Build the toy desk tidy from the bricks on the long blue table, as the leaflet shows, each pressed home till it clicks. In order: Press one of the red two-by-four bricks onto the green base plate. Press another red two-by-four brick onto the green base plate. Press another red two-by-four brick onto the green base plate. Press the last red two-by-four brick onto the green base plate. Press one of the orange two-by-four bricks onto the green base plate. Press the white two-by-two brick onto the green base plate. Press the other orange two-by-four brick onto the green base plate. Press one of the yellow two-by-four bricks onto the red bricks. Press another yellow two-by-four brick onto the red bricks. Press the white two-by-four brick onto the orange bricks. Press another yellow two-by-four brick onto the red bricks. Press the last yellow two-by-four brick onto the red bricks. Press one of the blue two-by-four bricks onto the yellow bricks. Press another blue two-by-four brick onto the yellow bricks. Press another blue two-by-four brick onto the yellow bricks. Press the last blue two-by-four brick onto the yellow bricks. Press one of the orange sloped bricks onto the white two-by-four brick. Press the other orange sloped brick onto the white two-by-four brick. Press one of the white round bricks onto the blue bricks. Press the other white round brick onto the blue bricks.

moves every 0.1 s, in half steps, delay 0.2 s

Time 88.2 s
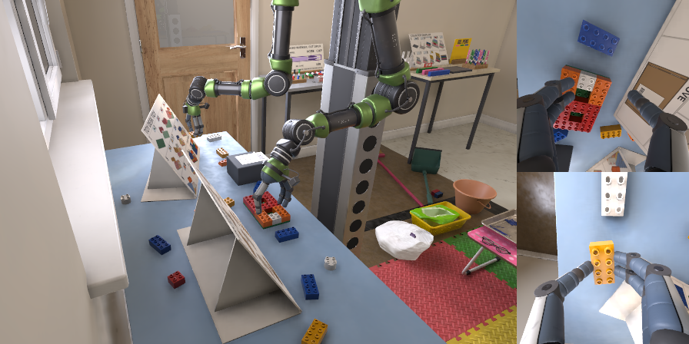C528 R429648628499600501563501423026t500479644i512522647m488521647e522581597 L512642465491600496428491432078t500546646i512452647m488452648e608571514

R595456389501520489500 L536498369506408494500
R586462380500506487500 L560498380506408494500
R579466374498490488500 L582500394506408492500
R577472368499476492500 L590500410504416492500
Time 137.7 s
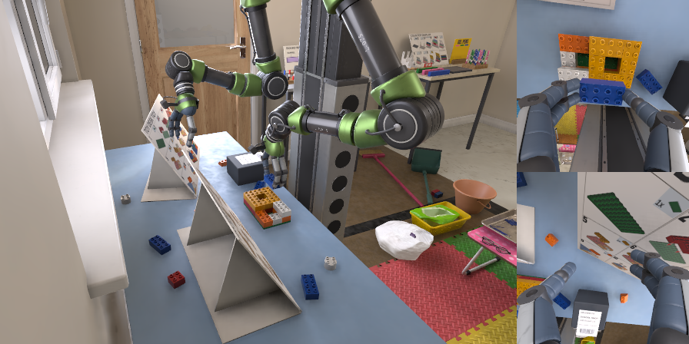C528 R437612524481598492435494575078t500452646i512547647m488547647e514577573 L514634494500600499457501590058t500536645i512461646m488461647e581558420

hold
hold
hold
hold
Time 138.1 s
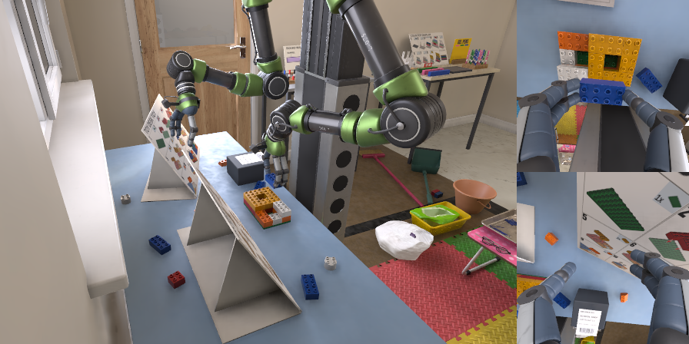C528 R438612524481598492435494575078t500452646i512547647m488547647e514577573 L514634495500600499457501590058t500536645i512461646m488461647e582558421

hold
L503524501
L503544501
L502544499
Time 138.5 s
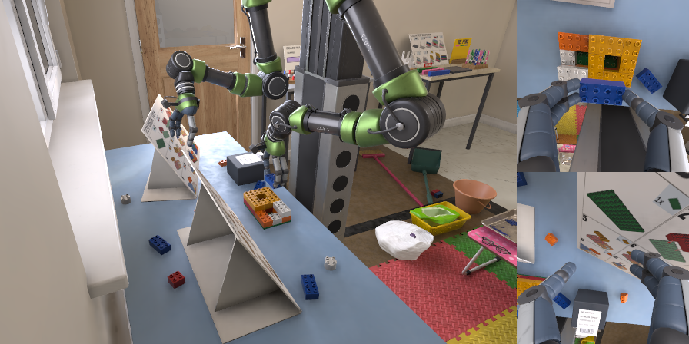C528 R437612524481598492435494575078t500452646i512547647m488547647e514577573 L514634495500600499457501590058t500536645i512461646m488461647e582558421

hold
hold
hold
hold
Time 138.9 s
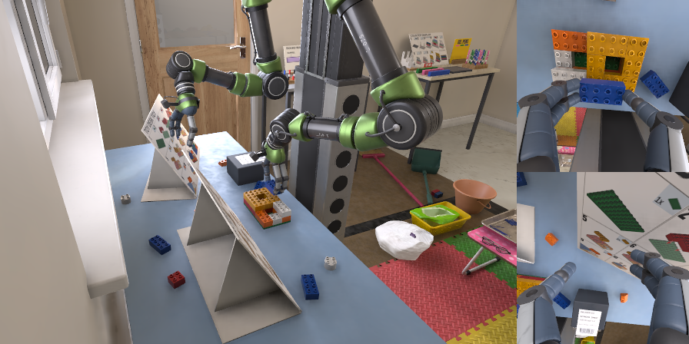C528 R437612524481598492435494575078t500452646i512547647m488547647e514577573 L515640495500600499457501590058t500536645i512461646m488461647e581559421

hold
hold
L499500503
L499500504
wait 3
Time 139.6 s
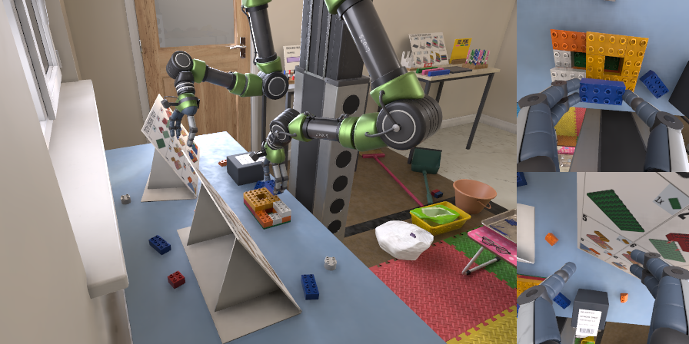C528 R437612524481598492435494575078t500452646i512547647m488547647e514577573 L514640495500600499457501590058t500536645i512461646m488461647e581559422

L500516500
L500530500
L500530500
hold
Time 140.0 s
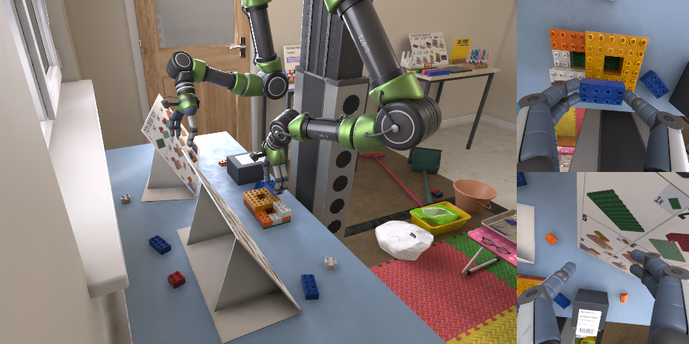C528 R437612524481598492435494575078t500452646i512547647m488547647e514577573 L514641495500600499457501590058t500536645i512461646m488461647e580559421

hold
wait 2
L501502502
L499504503497498499500
L499508503
